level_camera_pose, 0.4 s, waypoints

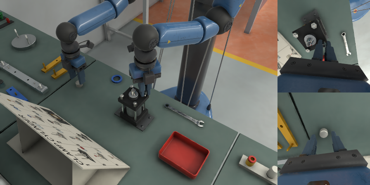R -272 704 727, -2 100 -3, 81 0 -59, 46. L 15 610 561, 0 100 0, 95 0 32, 12. Base. Camera 1599, -1 74 67, 100 1 0
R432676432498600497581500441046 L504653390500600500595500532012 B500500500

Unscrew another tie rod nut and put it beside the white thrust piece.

R449665417499600498555499417018 L511646387500600500599500513000
